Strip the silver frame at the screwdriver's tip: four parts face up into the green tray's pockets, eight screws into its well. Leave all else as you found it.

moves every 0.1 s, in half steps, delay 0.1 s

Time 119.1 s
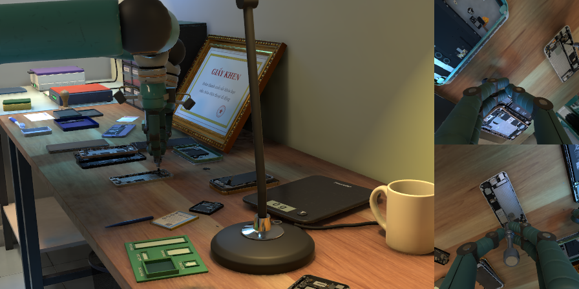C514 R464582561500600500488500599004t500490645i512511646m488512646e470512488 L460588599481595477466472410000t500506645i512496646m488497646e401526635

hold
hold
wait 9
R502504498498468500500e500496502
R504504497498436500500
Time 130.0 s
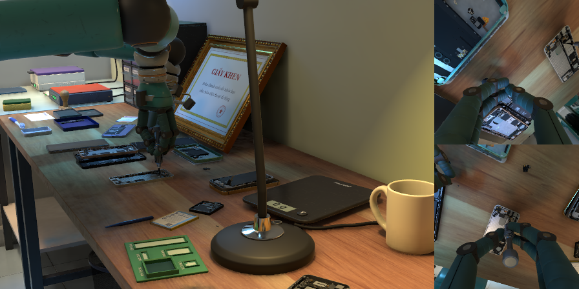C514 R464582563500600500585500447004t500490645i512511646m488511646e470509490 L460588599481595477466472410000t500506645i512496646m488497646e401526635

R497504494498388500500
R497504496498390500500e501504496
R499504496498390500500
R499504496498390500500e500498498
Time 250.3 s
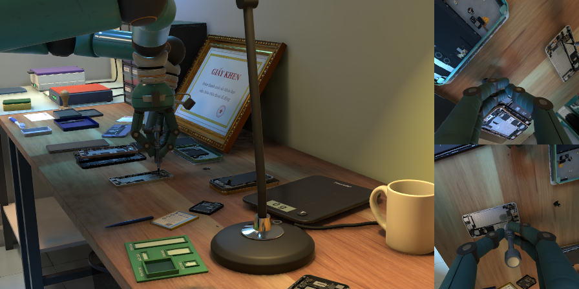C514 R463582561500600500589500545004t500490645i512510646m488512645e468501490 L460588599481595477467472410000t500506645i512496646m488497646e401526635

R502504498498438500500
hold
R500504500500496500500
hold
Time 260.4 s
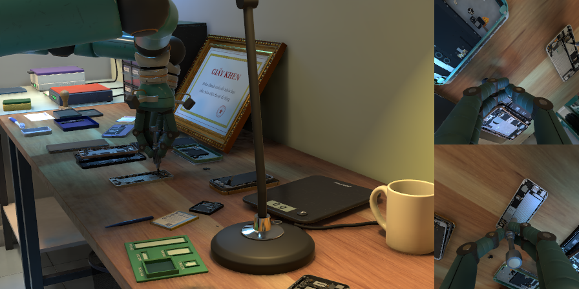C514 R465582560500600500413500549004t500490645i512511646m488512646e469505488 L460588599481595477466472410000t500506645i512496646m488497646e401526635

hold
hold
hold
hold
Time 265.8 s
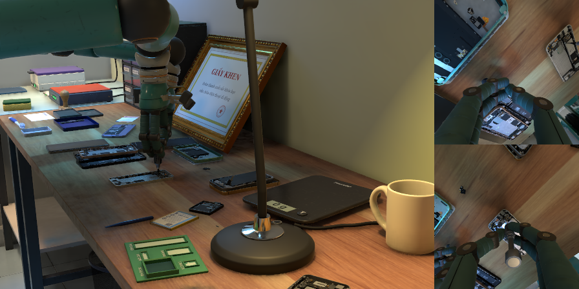C514 R465582561500600500471500404004t500490645i512511646m488512645e470507489 L460588599481595477466472410000t500506645i512496646m488497646e401526635

hold
R500500500e499492504
R500498500
Rt500517492i500489495m500484493
Rt500513494i500492497m500487495
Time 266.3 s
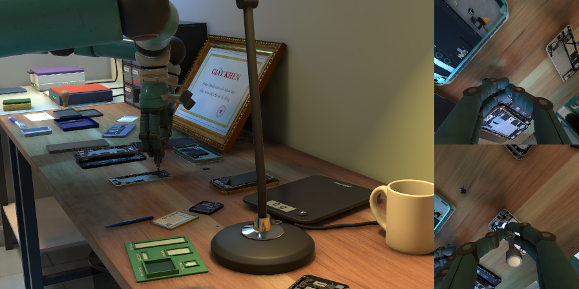C514 R465582561500600500471500404004t500490645i512511646m488512646e469506489 L460588599481595477467472410000t500506645i512496646m488497646e401526635

hold
R500502500
R500504500
R500504500
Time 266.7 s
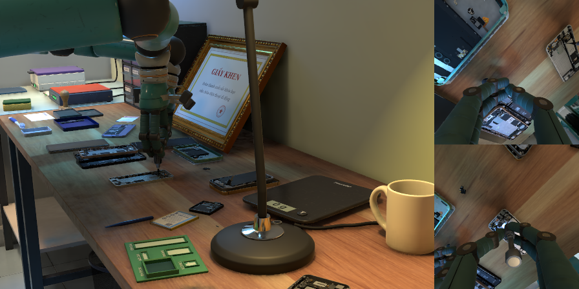C514 R465582561500600500471500404004t500490645i512511646m488512646e469506489 L460588599481595477466472410000t500506645i512496646m488497646e400526635

Rt500515493i500490496m500485494
Rt500517491i500488495m500484492
Rt500519490i500487494m500482492
hold
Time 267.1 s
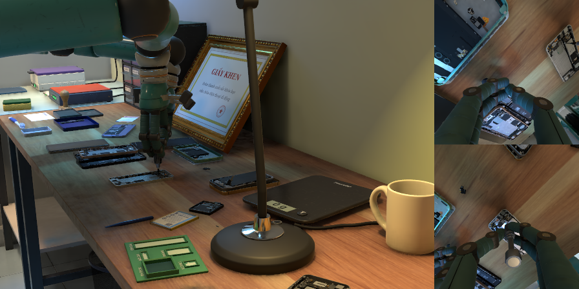C514 R465582561500600500471500404004t500490645i512510646m488512645e469506489 L460588599481595477466472410000t500506645i512496646m488497646e401526635

hold
hold
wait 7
R500502500
R500500500
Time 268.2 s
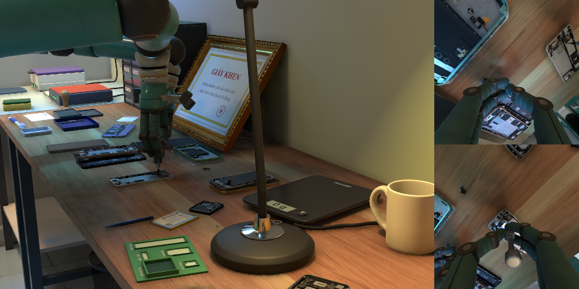C514 R465582561500600500471500404004t500490645i512510646m488512645e469506489 L460588599481595477466472410000t500506645i512496646m488497646e400526635

R500498500
Rt500517492i500489496m500484493
R500500500t500513494i500492497m500487495
R500504500
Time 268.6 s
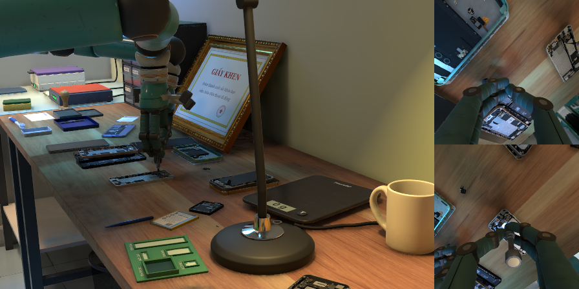C514 R465582561500600500471500404004t500490645i512511646m488512646e469506489 L460588599481595477466472410000t500506645i512496646m488497646e400526635

hold
R500506498t500514493i500491496m500486494
Rt500516492i500489495m500485493
Rt500518491i500488495m500483493
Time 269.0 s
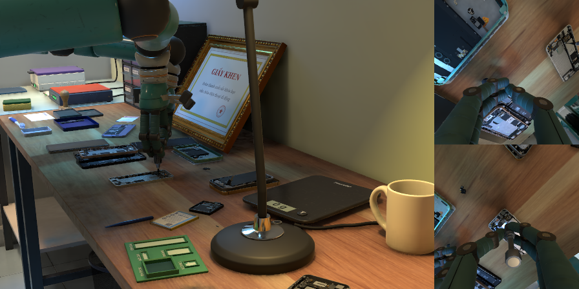C514 R465582561501600500471500404004t500490645i512511646m488512646e469507489 L460588599481595477466472410000t500506645i512496646m488497646e400526635

Rt500519490i500487495m500482492
hold
hold
hold
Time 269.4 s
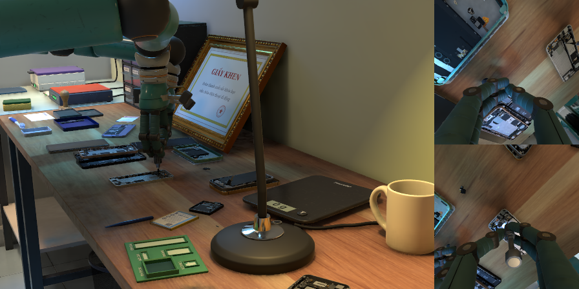C514 R465582561501600500471500404004t500490645i512510646m488512646e469507489 L460588599481595477467472410000t500506645i512496646m488497646e400526635

hold
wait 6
R502504500
R502502500
R500500500
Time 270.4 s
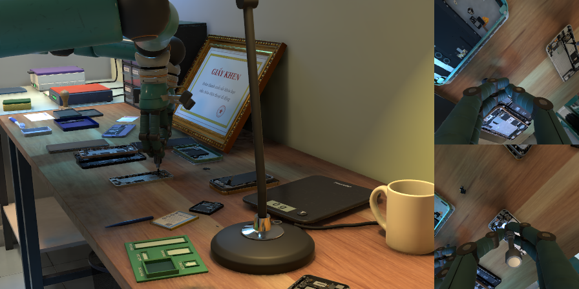C514 R465582561500600500471500404004t500490645i512510646m488512645e469507489 L460588599481595477466472410000t500506645i512496646m488497646e401526635

R500498500
R500496500t500517492i500489495m500484493
R500492500t500513494i500492497m500487495
R500490500
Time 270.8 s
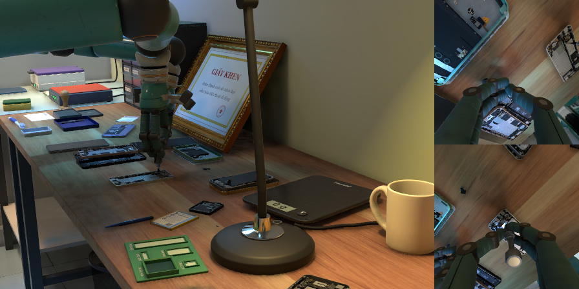C514 R465582561500600500471500404004t500490645i512510646m488512646e469506489 L460588599481595477467472410000t500506645i512496646m488497646e401526635

R500488500500508500500
R500492500500542500500
R500496498500580500500
R500500498500598500500e500492498
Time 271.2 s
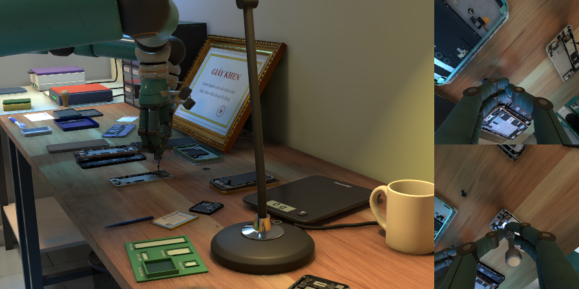C514 R465580561500600500459500409004t500490645i512511646m488512646e469505488 L460588599481595477466472410000t500506645i512496646m488497646e400526635

R500500498502602500500t500515493i500490496m500485494
R500500498502602500500t500517492i500488495m500484493
R502500498500602500500t500519490i500487494m500482492e498492502
R500502498500602502500
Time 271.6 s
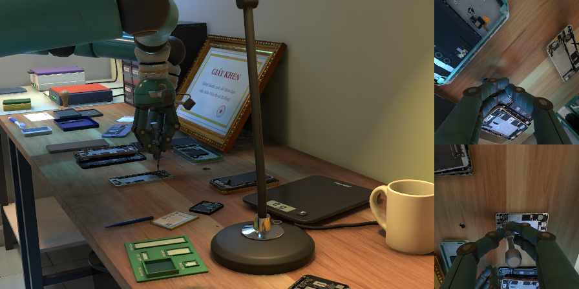C514 R465580561501600500405501469004t500490645i512511646m488512646e469504488 L460588599481595477467472410000t500506645i512496646m488497646e401526635

R498500500502602500500
R498500498500602500500e500494498
R500498498500602500500
R498500500500604500500e498488500
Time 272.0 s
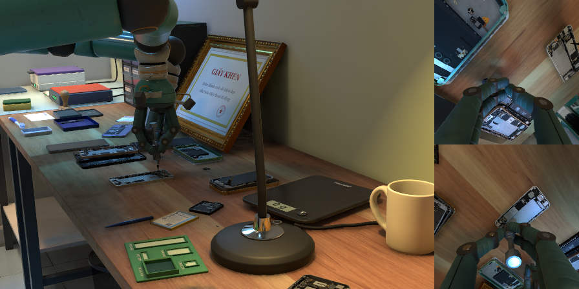C514 R465580560500600500406500533004t500490645i512510646m488512646e469503488 L460588599481595477466472410000t500506645i512496646m488497646e401526635

R498500500502604500500
R498500500502602500500
R498502498500602502500e499494504
R498500500500602502500
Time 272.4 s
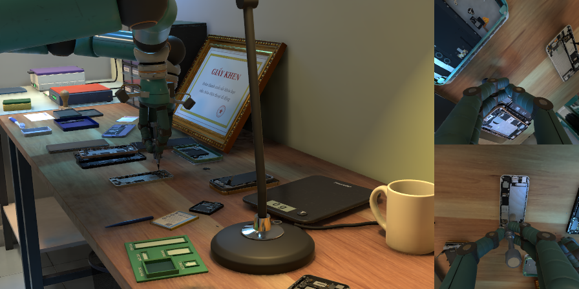C514 R464580560500600500455500589004t500490645i512510646m488512646e469502488 L460588599481595477466472410000t500506645i512496646m488497646e401526635

R498498502500596500500
R498500500500562500500
hold
R500500500t500517492i500489496m500484493
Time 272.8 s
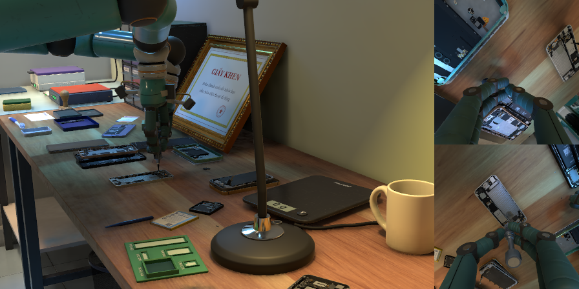C514 R464580560500600500518500598004t500490645i512510646m488512646e469501489 L460588599481595477466472410000t500506645i512496646m488497646e401526635

Rt500513494i500492497m500487494
hold
hold
hold
hold
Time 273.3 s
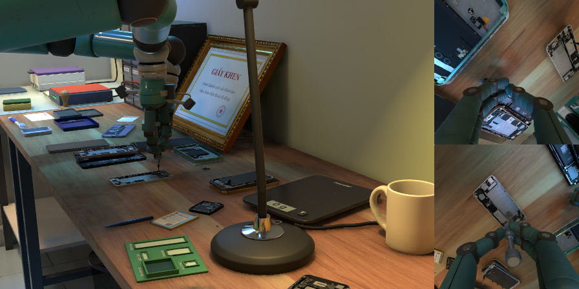C514 R464580560500600500518500598004t500490645i512511646m488512646e469501489 L460588599481595477467472410000t500506645i512496646m488497646e401526635

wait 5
R500500500500544500500e498488500
R498500502500588500500
R498498502500606500500t500514493i500491496m500486494
R501498504502606500500t500516492i500489495m500485493
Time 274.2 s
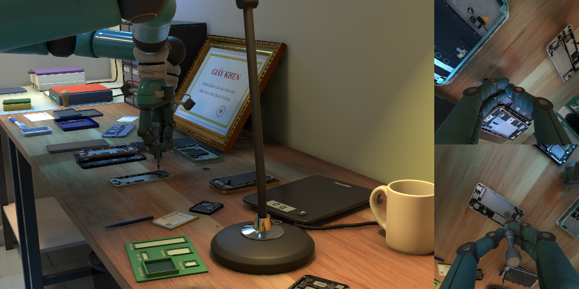C514 R464580561500600500563501577004t500490645i512511646m488512646e468499490 L460588599481595477467472410000t500506645i512496646m488497646e401526636

R500500502502606500500t500518490i500487494m500483492e497488507
R500500502500606500500t500519490
R501498504500606500500
R502500502500606500500
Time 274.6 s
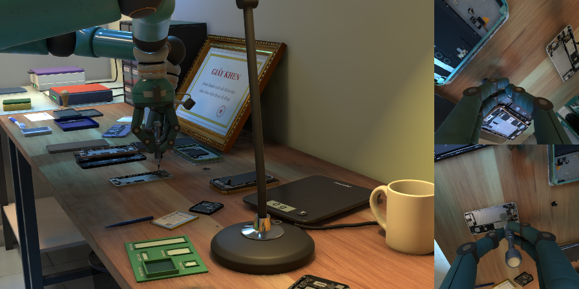C514 R464580561500600500599500510004t500490645i512510646m488512646e468497491 L460588599481595477467472410000t500506645i512496646m488497646e401526636

R502500502502606500500e497488507
R502500502502606500500
R502498502500606500500
R502502500500600500500e497492505
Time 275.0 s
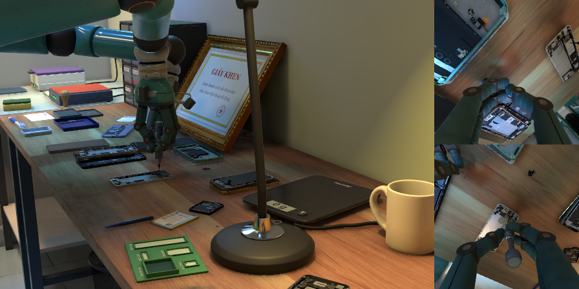C514 R464580561500600500584500445004t500490645i512510646m488512646e467495491 L460588599481595477466472410000t500506645i512496646m488497646e401526635

R502504500500564500500
R500508498
R500510498t500517492i500489495m500484493
R500508500t500513494i500492496m500487494
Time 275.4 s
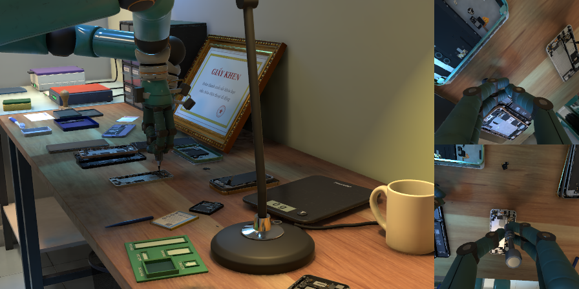C514 R465581561500600500557500418004t500490645i512510646m488512646e467495492 L460588599481595477466472410000t500506645i512496646m488497646e401526635

R500506500500500500500
R500504500i500492497
R500504500
R500504500
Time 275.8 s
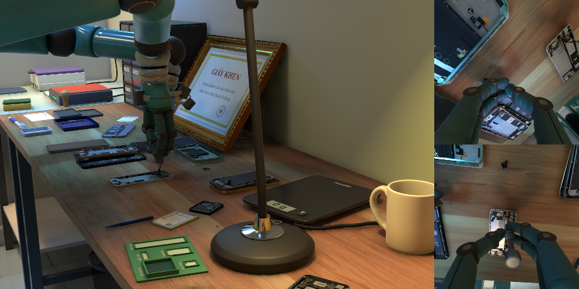C514 R465582561500600500557500418004t500490645i512511646m488512646e467496492 L460588599481595477466472410000t500506645i512496646m488497646e401526635

hold
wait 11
R500496500
R500492500
R500492500
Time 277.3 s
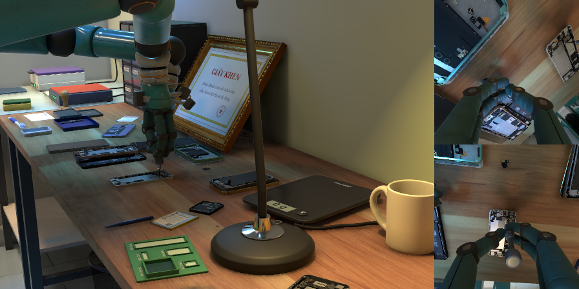C514 R465582561500600500557500418004t500490645i512511646m488512646e467496492 L460588599481595477467472410000t500506645i512496646m488497646e401526635

hold
R498500500
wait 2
R498502500
R500504500
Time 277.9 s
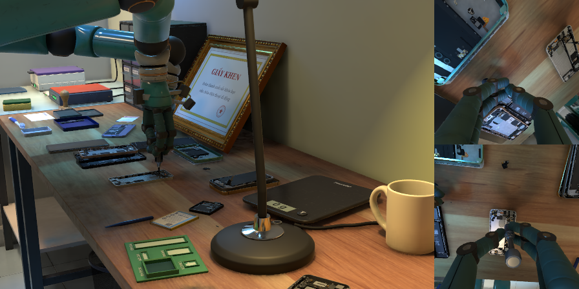C514 R464582561500600500557500418004t500490645i512511646m488512646e467495492 L460588599481595477467472410000t500506645i512496646m488497646e401526635

R500506500
hold
R500504500
hold
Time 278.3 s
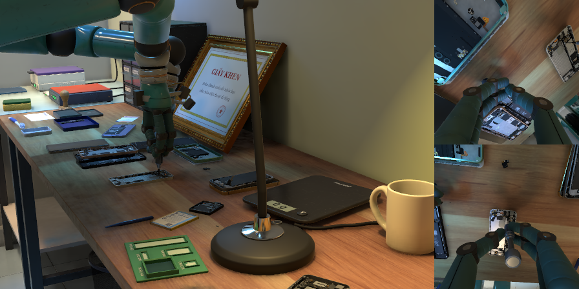C514 R464582561500600500557500418004t500490645i512511646m488512646e467496492 L460588599481595477466472410000t500506645i512496646m488497646e401526635

Rt500514493i500490496m500486494
Rt500516492i500489495m500485493
Rt500518491i500487495m500483493
Rt500519490i500487494m500483492
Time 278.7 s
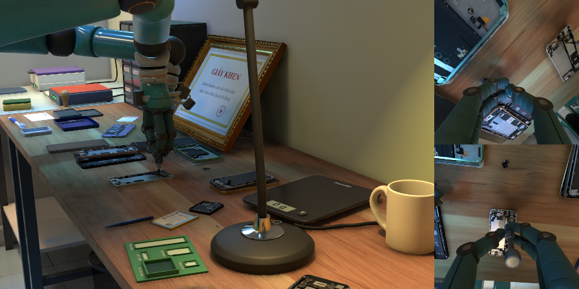C514 R464582561500600500557500418004t500490645i512510646m488512645e467496492 L460588599481595477467472410000t500506645i512496646m488497646e401526635

hold
hold
hold
R500502500
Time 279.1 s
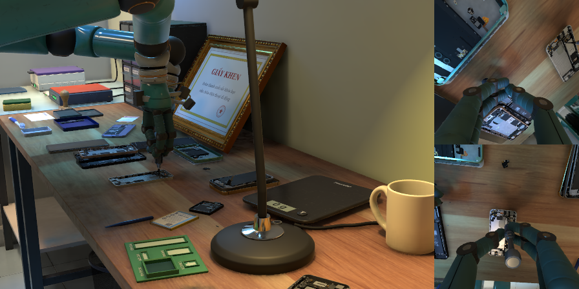C514 R464582561500600500557500418004t500490645i512510646m488512645e467496492 L460588599481595477466472410000t500506645i512496646m488497646e401526635

hold
hold
hold
hold
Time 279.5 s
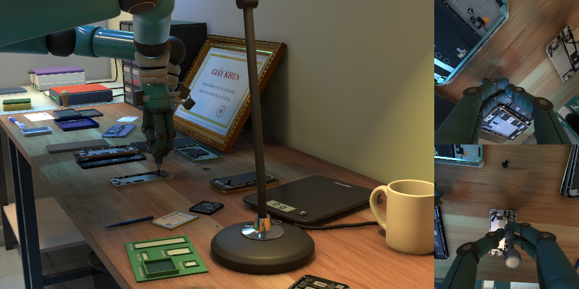C514 R464582561500600500557500418004t500490645i512510646m488512645e467496492 L460588599481595477466472410000t500506645i512496646m488497646e401526635

R500500500
R500496500
Rt500517492i500489496m500485494
Rt500513494i500492497m500487495
